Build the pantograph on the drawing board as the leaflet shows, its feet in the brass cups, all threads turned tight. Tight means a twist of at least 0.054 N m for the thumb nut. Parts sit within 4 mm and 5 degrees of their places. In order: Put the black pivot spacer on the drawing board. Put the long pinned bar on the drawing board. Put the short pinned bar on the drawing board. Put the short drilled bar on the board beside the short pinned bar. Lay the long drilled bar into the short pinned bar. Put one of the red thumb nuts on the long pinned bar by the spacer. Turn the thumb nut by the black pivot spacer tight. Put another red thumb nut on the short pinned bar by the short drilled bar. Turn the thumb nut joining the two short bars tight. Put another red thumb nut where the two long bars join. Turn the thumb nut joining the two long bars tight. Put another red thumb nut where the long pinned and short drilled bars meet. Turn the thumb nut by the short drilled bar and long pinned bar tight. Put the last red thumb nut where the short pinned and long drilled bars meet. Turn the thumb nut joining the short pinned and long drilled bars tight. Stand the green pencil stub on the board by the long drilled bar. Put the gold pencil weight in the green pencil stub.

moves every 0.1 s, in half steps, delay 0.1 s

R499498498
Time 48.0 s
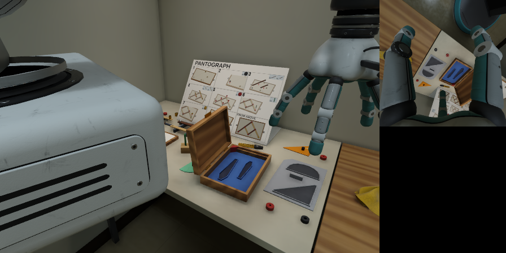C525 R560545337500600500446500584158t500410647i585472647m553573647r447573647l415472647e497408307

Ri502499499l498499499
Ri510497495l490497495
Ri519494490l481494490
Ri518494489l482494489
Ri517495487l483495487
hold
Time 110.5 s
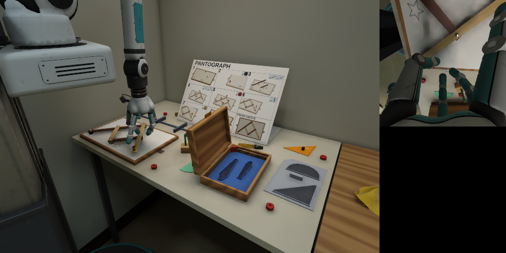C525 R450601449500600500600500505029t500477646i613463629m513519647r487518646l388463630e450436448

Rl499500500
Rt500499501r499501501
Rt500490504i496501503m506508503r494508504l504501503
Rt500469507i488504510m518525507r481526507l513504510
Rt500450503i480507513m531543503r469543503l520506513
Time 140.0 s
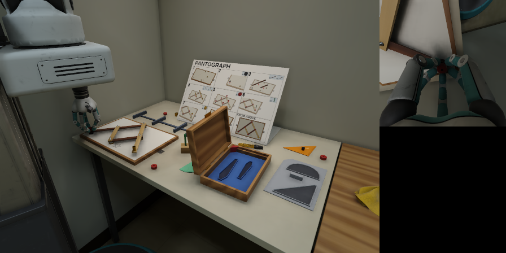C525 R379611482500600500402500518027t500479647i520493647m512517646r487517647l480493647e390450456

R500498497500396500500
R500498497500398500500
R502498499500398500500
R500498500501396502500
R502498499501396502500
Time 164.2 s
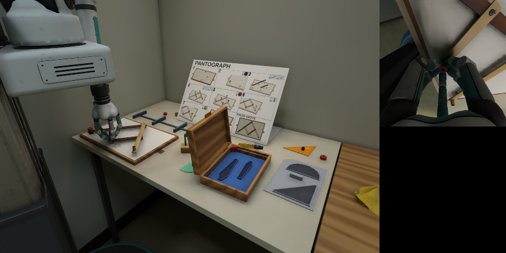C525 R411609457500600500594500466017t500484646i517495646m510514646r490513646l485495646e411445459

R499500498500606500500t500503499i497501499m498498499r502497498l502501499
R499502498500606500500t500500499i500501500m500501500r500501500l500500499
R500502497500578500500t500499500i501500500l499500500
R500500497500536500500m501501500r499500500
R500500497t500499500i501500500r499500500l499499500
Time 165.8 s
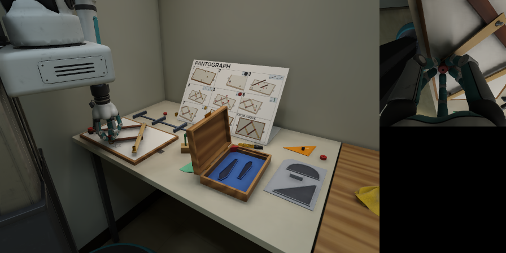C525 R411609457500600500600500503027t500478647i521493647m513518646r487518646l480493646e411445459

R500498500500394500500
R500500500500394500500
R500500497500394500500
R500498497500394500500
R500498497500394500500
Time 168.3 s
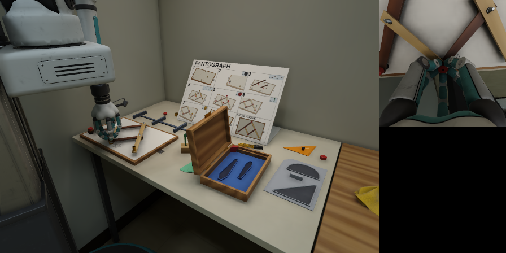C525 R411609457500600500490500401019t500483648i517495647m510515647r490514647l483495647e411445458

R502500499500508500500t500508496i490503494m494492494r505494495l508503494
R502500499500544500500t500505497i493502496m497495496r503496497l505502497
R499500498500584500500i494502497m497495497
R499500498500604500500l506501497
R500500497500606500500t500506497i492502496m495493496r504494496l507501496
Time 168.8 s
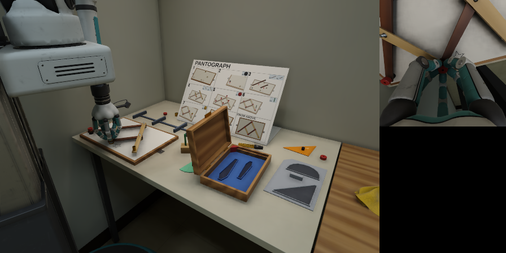C525 R411609457500600500459500409018t500483646i516495646m510514646r490514646l484495646e411445459

R500500497500606500500i491503495l508502496
R500500497500606500500
R500500497500606500500
R500500497500606500500i492503496
R499500498500606500500
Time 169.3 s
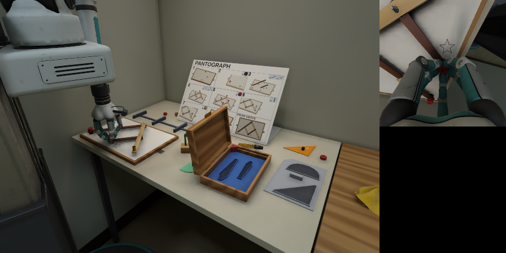C525 R411610457500600500401500484017t500483646i516495646m510514646r490514645l484495646e411445459

R499500498500606500500
R500500497500606500500
R500500497500606500500
R500500497500606500500
R500500500500606500500
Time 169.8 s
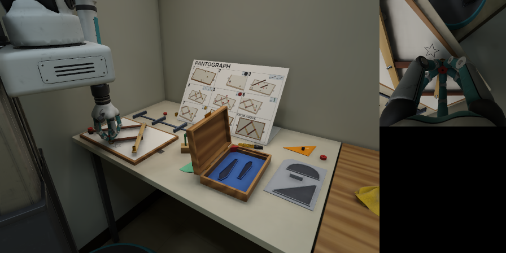C525 R411610457500600500432500573017t500483646i516495646m510514646r490514645l484495646e411445459

R502500499500606500500
R500500497500606500500
R500500497500606500500
R500500497500606500500
R500500497500606500500
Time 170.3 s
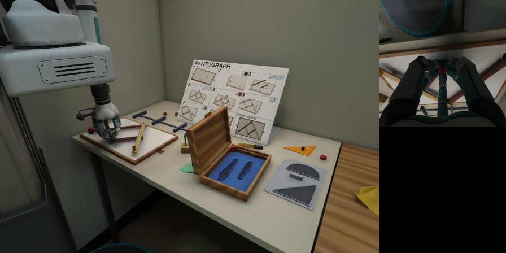C525 R411610457500600500524500597017t500484646i516495646m510514646r490514645l484495646e411445459

R500500497502606499500
R500500497502606499500
R500500497500606500500
R500500497500606500500
R500500500500606500500
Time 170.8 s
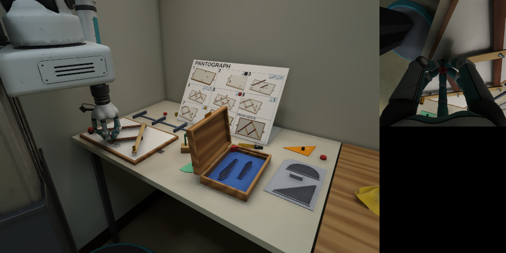C525 R411610457500600500594500534017t500484646i516495646m510514646r490514645l484495646e411445459

R499500498501606502500
R500500497501606502500
R500500497500606500500i492502496r504494497l507501497
R500500497500606500500t500502499i497501499m498497499r502497499l503501499
R499500498500606500500t500499500i500501500m500501500r500501500l500501500
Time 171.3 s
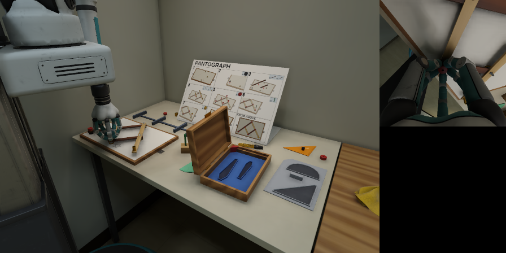C525 R411610457500600500580500440017t500484646i516495646m510514646r490514645l484495646e411445459

R499500498500578500500i501500500l499500500
R499500498500536500500m500501500r499501500
Rt500499500i501500500m500501500l499499500
R502500499t500498500i502499500m501501500r498501500l498499500
Rt500497500m501502500r498502500
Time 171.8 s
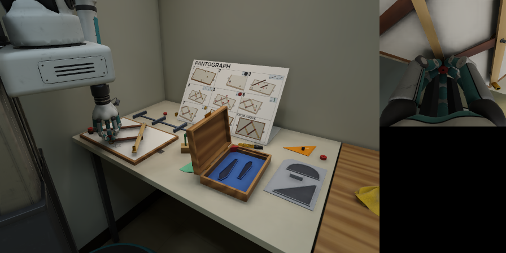C525 R411610457500600500536500407021t500482646i518495647m511516647r489516646l483495646e411445459

R500498497500480500500i502499500r499501500
R499498498500438500500t500498500m501501500l499499500
R499496498500406500500r500501500l498499500
R502496499500396500500i501500500
R502496499500394500500r499501501
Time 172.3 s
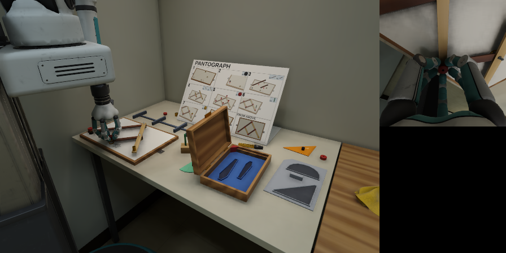C525 R410610457500600500570500428026t500479646i520494647m512517646r488517646l480494646e411445459

R500498497500394500500m501501500
R500498497500394500500
R500500497501394502500
R500500500501394502500
R502498499500394500500
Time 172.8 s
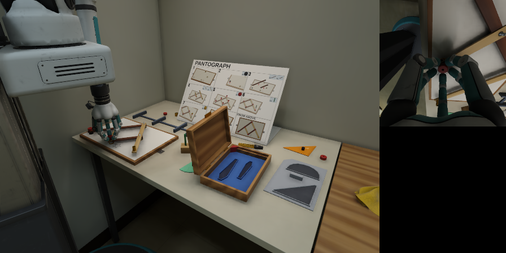C525 R411609457500600500598500519028t500478646i521494647m513518646r487518647l479493646e411445459

R500498497500394500500
R500498497500394500500
R499500498500394500500
R500498500500396500500
R502498499500394500500
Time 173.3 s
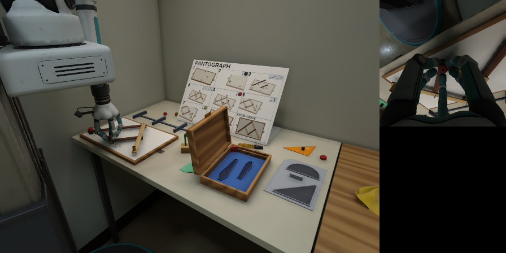C525 R411609457500600500539500592028t500478646i521494647m513518647r487518647l479493646e411445459

R500498497500394500500
R500500497500394500500
R499500498500394500500
R499498498500394500500
R500498497500394500500
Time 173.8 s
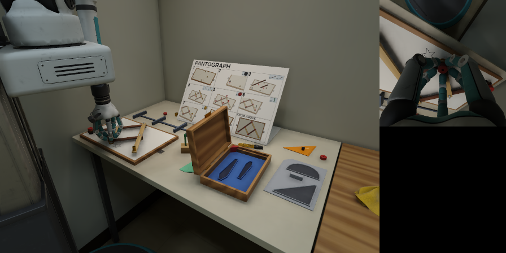C525 R411609457500600500444500583028t500478646i521494647m513518647r487518647l479493646e411445459

R500498497500394500500
R502498499501394502500
R500498500501394502500
R500500497502396499500
R500500497502396499500
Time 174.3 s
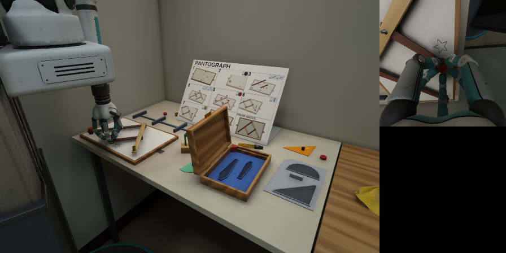C525 R411609457499600500400499499028t500478646i521494647m513518647r487518647l479493646e411445459

R500498497500394500500
R500498500500392500500
R500498500500394500500t500501500i498500500m499498500r502498500l501500500
R500500497500394500500t500504500i495501500m497496500r503496500l504501500
R500498497500402500500r503495500
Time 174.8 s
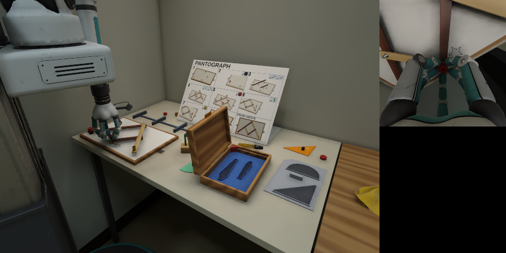C525 R411609457500600500445500417027t500479646i520494647m513518647r487518647l479493646e411445459

R500498497500438500500t500504501i495502500m497496500r503495500l504501501
Rt500504501i498501500m497496500l504501501
R500500497500496500500t500501500i498501499m499499500r502498499l501500500
Rt500504497i493502496m497495497r505494496l505502497
Rt500507495i489503494m494492494r508491493l509503494
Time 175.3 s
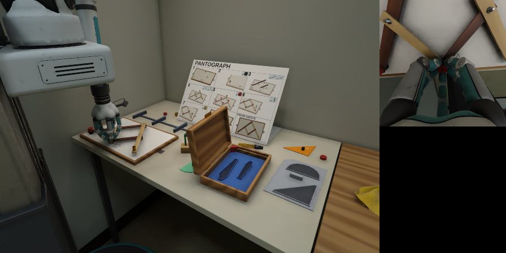C525 R411609457500600500489500401019t500482648i517495648m510514648r489514648l483494648e411445459

R499500498501508502500m495492495r507492494
R499500498503544500500m495493495
R500500497500584500500l507503496
R500500497500602500500r505492495
R502500499500606500500
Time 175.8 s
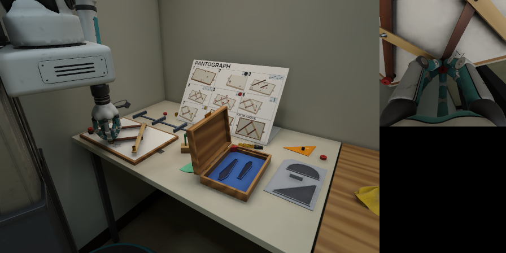C525 R411610457500600500459500409017t500483646i516495647m510513646r491513647l484495646e411445459

R500500497500606500500
R500500497500606500500i491503495m495494496l508501496
R500500497500606500500
R500500500500606500500
R502500499500606500500
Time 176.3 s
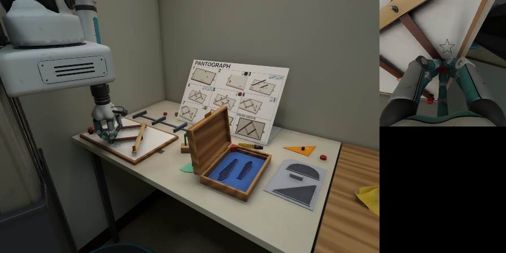C525 R411610457500600500401500484017t500483646i516495647m510513646r490513647l484495646e411445459

R500500497500606500500
R500500497500606500500
R500500497500606500500
R500500497500606500500
R500500497501606502500
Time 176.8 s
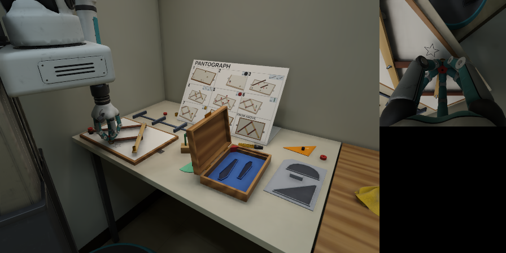C525 R411610457500600500432500574017t500483646i516495647m509513646r490513647l484495646e410445459

R502500499501606502500
R502500499500606500500
R499500498500606500500
R499500498500606500500
R500500497500606500500
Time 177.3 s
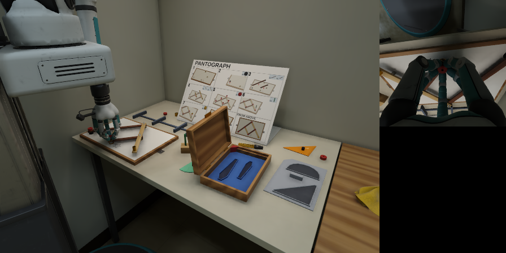C525 R411610457500600500524500597017t500483646i515495646m509513646r490513647l484495646e411445459

R500500497500606500500
R500500497501606502500
R500500497501606502500
R500500497500606500500
R499500498500606500500
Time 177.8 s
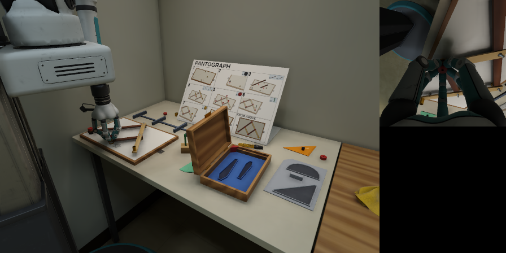C525 R411610457500600500594500534017t500483646i516495646m509513646r490513647l484495646e411445459

R499500498500606500500
R500500497500606500500i491502496l509501495
R499500498500606500500t500506497i492502496m496494497r505492496l508501496
R499500498500606500500t500503498i496501498m498497498r502497498l504501498
R499500498500604500500t500499500i500500499m499500500r499500500l499500500
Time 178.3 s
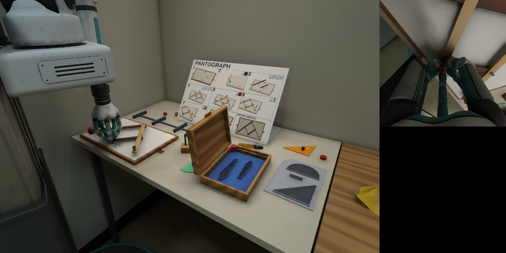C525 R411610457500600500580500440017t500483646i516495647m510513646r490513647l484495646e411445459

R499500498500578500500i500500499m500501500r499501500
R499500498502536499500t500499500i501500500l499500500
Rt500499500m500501500r499501500l499499500
R500500497500500500500t500498500i502500500m501502500r499501500l498499500
Rt500497500i503499500m502503499r498502500l497499500
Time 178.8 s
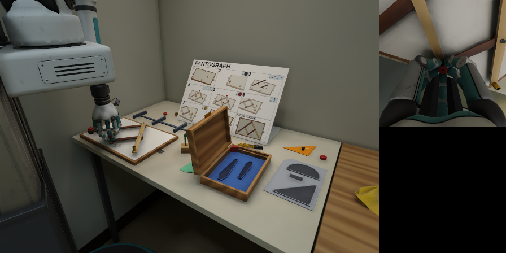C525 R411610457500600500537500407021t500481646i518495647m511515647r489515647l482495646e410445459

Rt500498500l498499500
Ri502499500r498502500
R500498500501474502500m501501501
R500496500501434502500
R500496497500410500500t500499500r500501500l499500501
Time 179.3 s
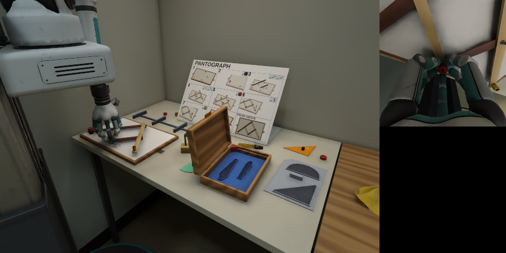C525 R411610457500600500544500410027t500479646i521494647m513518646r487517647l480493646e411446459

R500496497500402500500
R500498497500400500500
R502498499500400500500
R500498497500400500500
R500498500500400500500
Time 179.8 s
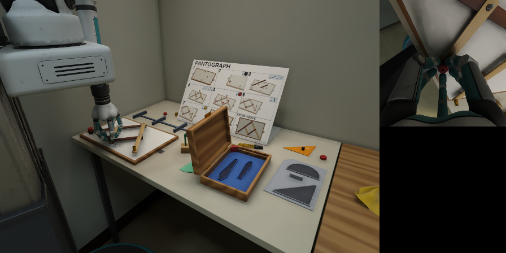C525 R411609457500600500597500477028t500478646i521494647m513518647r487518647l479493647e411445459

R499498498500400500500
R500498497500400500500
R500498497500400500500
R502500499501402502500r501499500l501500500
R500500500501402502500t500503500i496501500m497497500r503496500l505501500
